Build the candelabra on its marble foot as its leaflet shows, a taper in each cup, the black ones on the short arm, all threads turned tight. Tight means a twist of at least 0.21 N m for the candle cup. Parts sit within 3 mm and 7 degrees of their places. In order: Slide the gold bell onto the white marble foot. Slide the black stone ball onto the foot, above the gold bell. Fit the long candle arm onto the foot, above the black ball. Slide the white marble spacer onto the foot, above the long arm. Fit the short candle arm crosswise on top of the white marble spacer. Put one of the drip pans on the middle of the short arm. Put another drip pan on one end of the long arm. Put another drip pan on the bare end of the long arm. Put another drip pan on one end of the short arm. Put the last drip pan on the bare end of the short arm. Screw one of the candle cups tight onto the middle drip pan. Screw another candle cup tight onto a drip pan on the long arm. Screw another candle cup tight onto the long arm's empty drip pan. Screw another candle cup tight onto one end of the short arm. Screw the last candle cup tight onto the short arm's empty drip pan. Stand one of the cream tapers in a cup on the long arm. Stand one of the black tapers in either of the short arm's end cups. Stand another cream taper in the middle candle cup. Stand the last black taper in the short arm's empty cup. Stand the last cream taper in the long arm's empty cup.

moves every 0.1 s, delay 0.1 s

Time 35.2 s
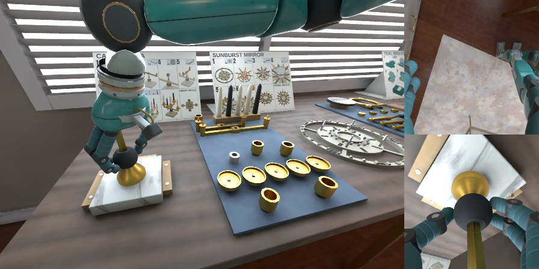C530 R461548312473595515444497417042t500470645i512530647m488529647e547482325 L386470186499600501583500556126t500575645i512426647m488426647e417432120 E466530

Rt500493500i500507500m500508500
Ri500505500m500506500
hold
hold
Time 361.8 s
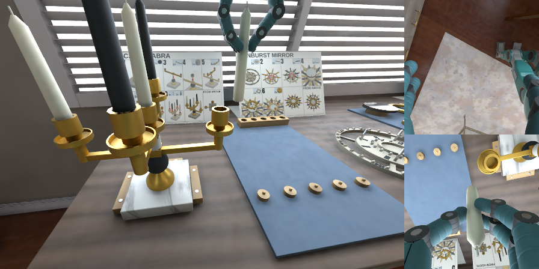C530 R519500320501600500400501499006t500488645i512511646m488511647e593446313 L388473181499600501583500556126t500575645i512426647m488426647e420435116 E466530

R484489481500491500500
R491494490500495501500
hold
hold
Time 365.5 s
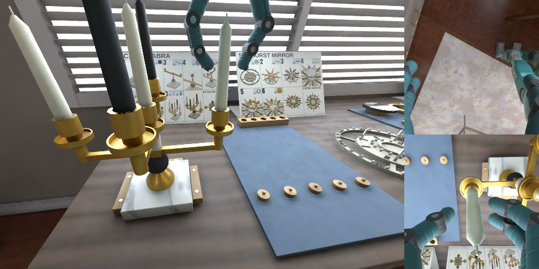C530 R511507309498600500401498483049t500466646i512532646m488532646e586450316 L388473181499600501583500556126t500575645i512426647m488426647e420435116 E466530

hold
hold
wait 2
R500499500
R500498500
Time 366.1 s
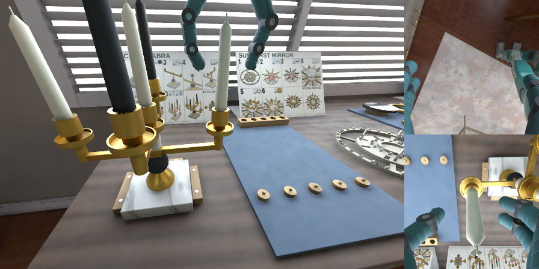C530 R511507309498600500401498483066t500458645i512541646m488541647e586450316 L388473181499600501583500556126t500575645i512426647m488426647e420435116 E466530

R500493500
R500486500
R500479500
R500473500e498488497
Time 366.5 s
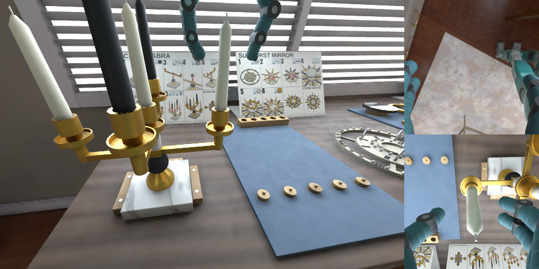C530 R511502309498600500401498483066t500458645i512541646m488541647e586449316 L388473181499600501583500556126t500575645i512426647m488426647e420435116 E466530

R500469500e498487497
R500468500e497487497
R492472494499504499500
R480477485500510499500
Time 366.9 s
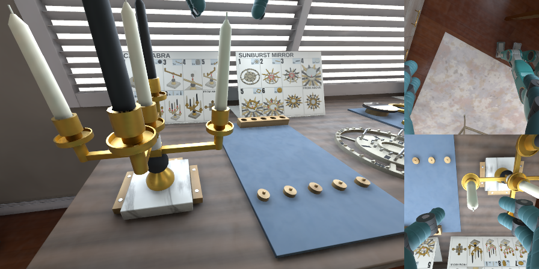C530 R511489309498600499401498484066t500458645i512541646m488541647e586443315 L388473181499600501583500556126t500575645i512426647m488426647e420435116 E466530

R467481476500513499500
R460486470500514500500
R458488468500515500500e450484500
R457488467500515500500e449481495
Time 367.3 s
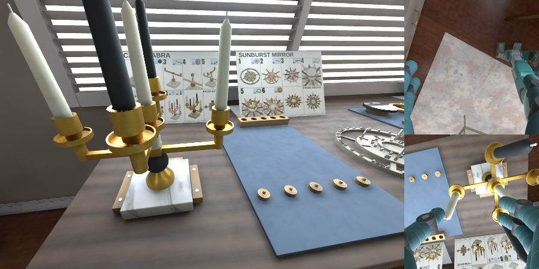C530 R496481298499600500400499504066t500458645i512541646m488541647e570438317 L388473181499600501583500556126t500575645i512426647m488426647e420435116 E466530

R457488467500515500500
R458490467500515500500
R458489468500515500500
R457488468500515500500
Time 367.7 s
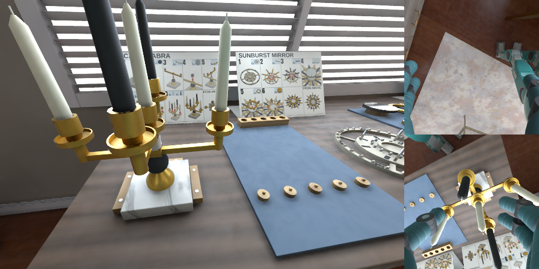C530 R477476284499600500403499526066t500458645i512541646m488541647e548431314 L388473181499600501583500556126t500575645i512426647m488426647e420435116 E466530

R457488468500514500500
R457489467500514500500e457485472
R459493468500515501500
R461498470500515501500
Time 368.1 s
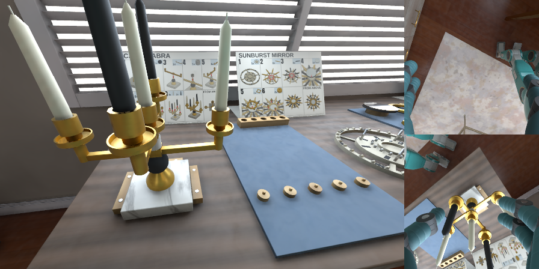C530 R458471270500600500412500547066t500458645i512541646m488541647e527425303 L388473181499600501583500556126t500575645i512426647m488426647e420435116 E466530

R471506478500512501500
R483512488500508500500
R494511496500505500500
R499505499
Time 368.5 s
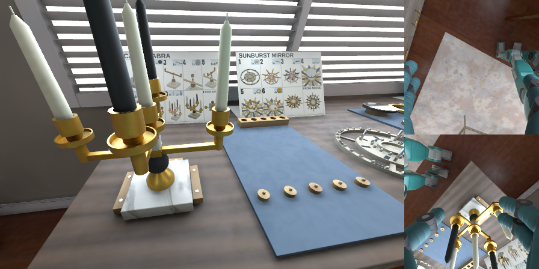C530 R448474262501600500420501560066t500458645i512541646m488541647e514424294 L388473181499600501583500556126t500575645i512426647m488426647e420435116 E466530

hold
hold
hold
hold
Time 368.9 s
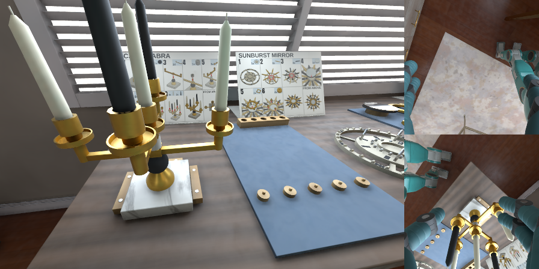C530 R447475262500600500421500561066t500458645i512541646m488541647e513425294 L388473181499600501583500556126t500575645i512426647m488426647e420435116 E466530

hold
hold
hold
hold
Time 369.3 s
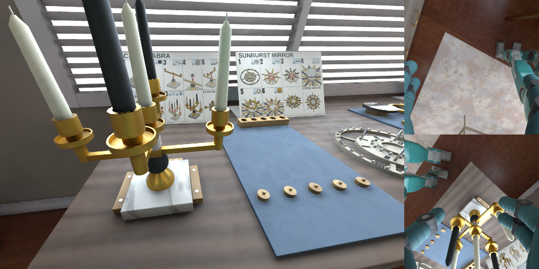C530 R448475262500600500421500561066t500458645i512541646m488541647e513425294 L388473181499600501583500556126t500575645i512426647m488426647e420435116 E466530

hold
hold
hold
hold
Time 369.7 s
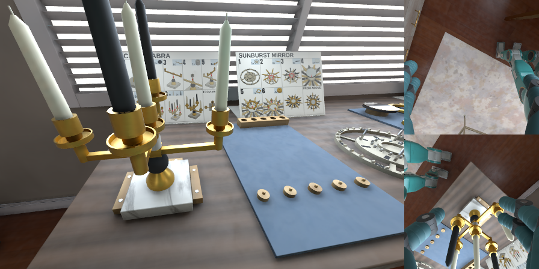C530 R448475262500600500421500561066t500458645i512541646m488541647e513425294 L388473181499600501583500556126t500575645i512426647m488426647e420435116 E466530

done
